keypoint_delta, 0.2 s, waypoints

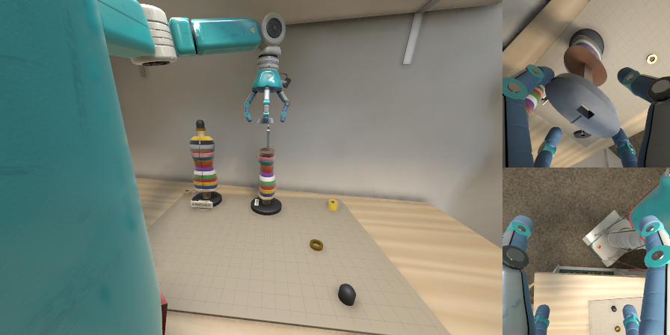R 320 -176 -142, -12 94 -33, -63 19 75, 126, tips 0 -73 123, 72 0 123, 0 72 123, -72 0 123. L 45 18 532, -1 100 0, 100 1 -9, 84, tips 0 49 123, 50 0 123, 0 -49 123, -50 0 123. Base. Head 56 18. Camera 334, 0 31 95, 100 0 0

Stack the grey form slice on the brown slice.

R499500500r500500500 L508502506505501501496501502t500500500i493500500m500500500r507500500 B500500500 E499500
